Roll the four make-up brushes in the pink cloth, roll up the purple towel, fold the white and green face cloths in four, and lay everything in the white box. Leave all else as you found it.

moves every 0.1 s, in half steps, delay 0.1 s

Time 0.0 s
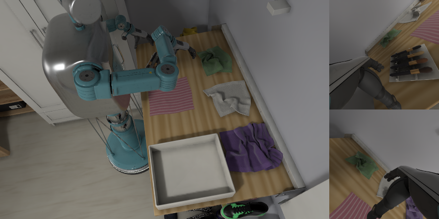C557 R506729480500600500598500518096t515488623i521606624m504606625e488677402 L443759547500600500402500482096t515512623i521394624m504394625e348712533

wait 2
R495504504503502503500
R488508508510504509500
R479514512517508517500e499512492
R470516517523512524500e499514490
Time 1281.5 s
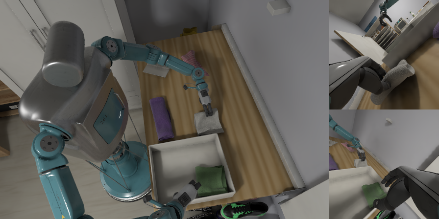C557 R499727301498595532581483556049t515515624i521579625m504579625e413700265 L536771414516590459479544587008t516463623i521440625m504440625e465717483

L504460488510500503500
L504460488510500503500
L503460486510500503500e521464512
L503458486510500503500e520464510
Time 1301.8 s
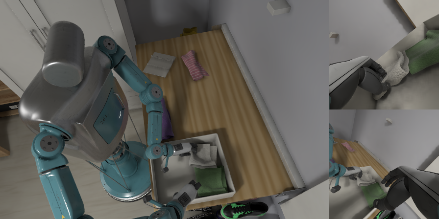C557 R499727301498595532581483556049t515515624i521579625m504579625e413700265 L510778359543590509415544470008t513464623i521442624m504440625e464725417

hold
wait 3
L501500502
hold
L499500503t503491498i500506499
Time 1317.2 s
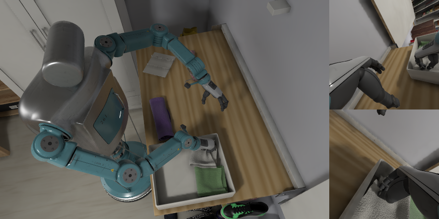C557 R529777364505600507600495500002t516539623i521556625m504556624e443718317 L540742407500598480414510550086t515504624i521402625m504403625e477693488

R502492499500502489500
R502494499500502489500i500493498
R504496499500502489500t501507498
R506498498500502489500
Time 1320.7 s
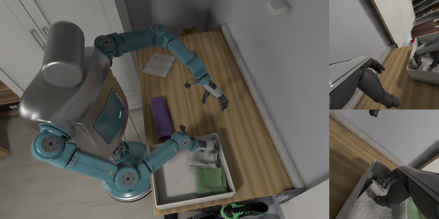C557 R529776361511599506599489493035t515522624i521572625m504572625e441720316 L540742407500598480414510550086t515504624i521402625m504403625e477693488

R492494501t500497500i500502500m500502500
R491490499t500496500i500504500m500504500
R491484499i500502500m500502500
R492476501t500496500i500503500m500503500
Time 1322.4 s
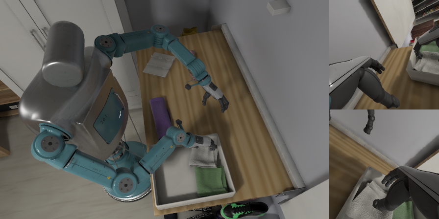C557 R525762360510599508599491487054t515512624i521581625m504582625e441718310 L541743403499598480414510550086t515504624i521402625m504403625e478694485

R514482485507518502500t500495500i500505500m500504500 L513516459
R513482483507520502500t500498500i500502500m500502500 L513516459501498504500
R513482483507520502500t500494500i500506500m500505500 L512516457501498504500
R515482482507520502500t500498500i500502500m500502500 L512516457503498503500
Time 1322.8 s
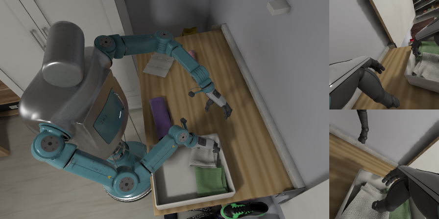C557 R528758356510599512596494472064t515508624i521586625m504586625e442717311 L544747394496598482413506549086t515504624i521402625m504403625e483697476

R515482482507520502500t500494500i500506500m500506500 L513516459503496501500
R513482483507520502500t500498500i500502500m500502500 L513516459501496502500
R514484485507518502500t500494500i500506500m500506500 L513516459501498502500
R514484485507518502500t500498500i500502500m500502500 L514516461503498503500
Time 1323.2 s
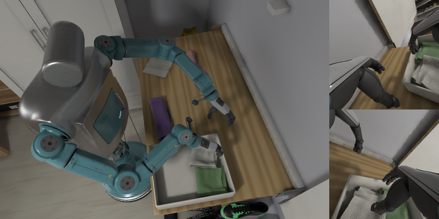C557 R531754353511598516591497459073t515503624i521591625m504591625e444716313 L547751385495598483412504548086t515504624i521402625m504403625e486699466

R510486486506516500500t500495500i500505500m500505500 L512512468
R507490489504512499500t500496500 L508508476e507496472
L503504486
R500498500 L501502496
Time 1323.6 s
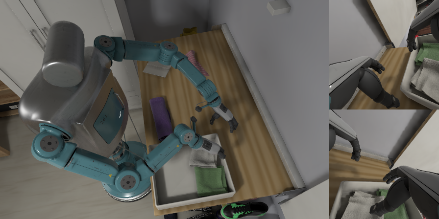C557 R533752351512598517588498452081t515499624i521595626m504594625e444715313 L548752381494599484412503547086t515504624i521402625m504403625e487699459

hold
R500500500
hold
Le497508499
Le492524494
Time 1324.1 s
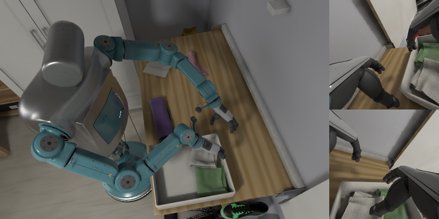C557 R532752351512598517588498452081t515499624i521595626m504594625e444715313 L548752381494599484412503547086t515504624i521402625m504403625e487699459

Le486538490
Le483542487
Le481542483
Le480540480
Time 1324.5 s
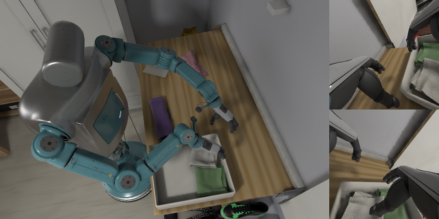C557 R533752351512598517588498452081t515499624i521595626m504594625e444715313 L548752381494599484412503547086t515504624i521402625m504403625e484707457

Le481538477
Le481534477
hold
hold
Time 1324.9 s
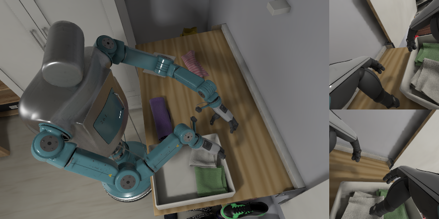C557 R533752351512598517588498452081t515499624i521595626m504594625e444715313 L548752381494598484412503547086t515504624i521402625m504403625e480714453

hold
B500500501
B501502508
B502506519
B503510530
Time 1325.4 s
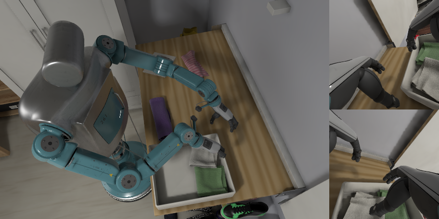C557 R534752356512598518589498455081t515499624i521595625m504594625e447715316 L549752386495599484411503545086t515504624i521402625m504403625e479714456

B504513541
B505516551
B506519559
B507521566
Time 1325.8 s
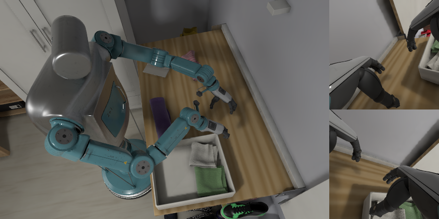C557 R542752389508598519596498471081t515499624i521595625m504594625e461715331 L552752421498599483404503529086t515504624i521402625m504403625e472714475

B507523572
B507524575
B507525577
B507525577
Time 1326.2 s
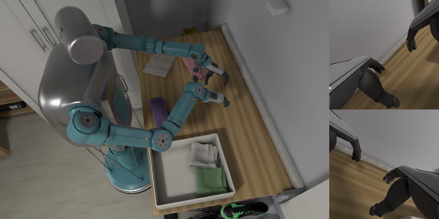C557 R545752428504598521600498491081t515499624i521595625m504594625e478715359 L547752462501599483400503509086t515504624i521402625m504403625e456714501

B506524575
L500500500 B506523571
B506521566
B506518559
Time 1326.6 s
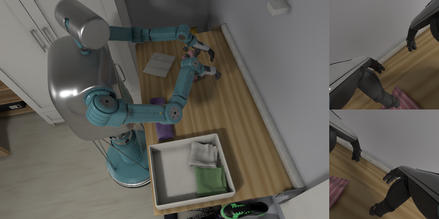C557 R536752475499598521599498515081t515499624i521595625m504594625e488715388 L531752508505598483401503485086t515504624i521402625m504403625e436714522

B505516550
B504513540
B503509530
B502506519
